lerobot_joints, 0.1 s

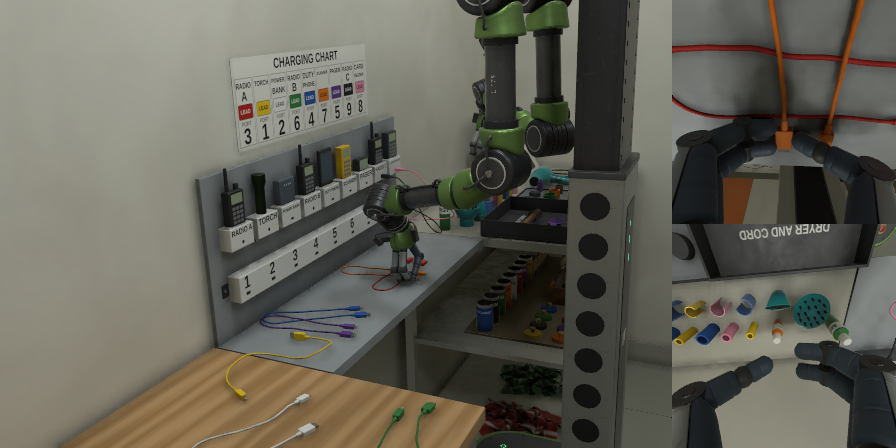R joints 44 -12 126 -20 -77 -131, 337 -489 218, 23 1 -97, 0 100 1, 21, tips 0 -19 129, 12 19 131, -12 19 131. L joints -11 -9 87 40 -86 94, 328 100 1, -20 3 -98, -9 -100 -1, 13, tips 0 16 129, 12 -15 130, -12 -14 131. Torso joints 816. Base. Camera -357 1669 646, 48 -83 -27, -87 -48 -6
{"right_j1.pos": 43.9, "right_j2.pos": -12.3, "right_j3.pos": 125.9, "right_j4.pos": -20.4, "right_j5.pos": -77.2, "right_j6.pos": -131.1, "right_grip.pos": 16, "right_thumb_x.pos": 0.0, "right_thumb_y.pos": -19.3, "right_thumb_z.pos": 129.1, "right_index_x.pos": 11.5, "right_index_y.pos": 18.6, "right_index_z.pos": 130.6, "right_middle_x.pos": -11.5, "right_middle_y.pos": 18.5, "right_middle_z.pos": 130.9, "left_j1.pos": -10.6, "left_j2.pos": -9.2, "left_j3.pos": 86.6, "left_j4.pos": 40.4, "left_j5.pos": -85.6, "left_j6.pos": 93.7, "left_grip.pos": 11, "left_thumb_x.pos": 0.0, "left_thumb_y.pos": 16.0, "left_thumb_z.pos": 128.8, "left_index_x.pos": 11.5, "left_index_y.pos": -15.2, "left_index_z.pos": 129.8, "left_middle_x.pos": -11.5, "left_middle_y.pos": -13.8, "left_middle_z.pos": 130.8, "t1.pos": 816.2, "forward.pos": 0.0, "left.pos": 0.0, "turn_left.pos": 0.0}

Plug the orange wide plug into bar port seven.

{"right_j1.pos": 43.8, "right_j2.pos": -12.2, "right_j3.pos": 125.9, "right_j4.pos": -20.4, "right_j5.pos": -77.4, "right_j6.pos": -131.1, "right_grip.pos": 17, "right_thumb_x.pos": 0.0, "right_thumb_y.pos": -19.0, "right_thumb_z.pos": 129.3, "right_index_x.pos": 11.5, "right_index_y.pos": 18.8, "right_index_z.pos": 130.5, "right_middle_x.pos": -11.5, "right_middle_y.pos": 18.5, "right_middle_z.pos": 130.8, "left_j1.pos": -10.6, "left_j2.pos": -9.0, "left_j3.pos": 85.8, "left_j4.pos": 40.3, "left_j5.pos": -85.4, "left_j6.pos": 93.5, "left_grip.pos": 9, "left_thumb_x.pos": 0.0, "left_thumb_y.pos": 13.5, "left_thumb_z.pos": 127.8, "left_index_x.pos": 11.5, "left_index_y.pos": -14.3, "left_index_z.pos": 129.7, "left_middle_x.pos": -11.5, "left_middle_y.pos": -11.7, "left_middle_z.pos": 130.1, "t1.pos": 815.8, "forward.pos": 0.0, "left.pos": 0.0, "turn_left.pos": 0.0}
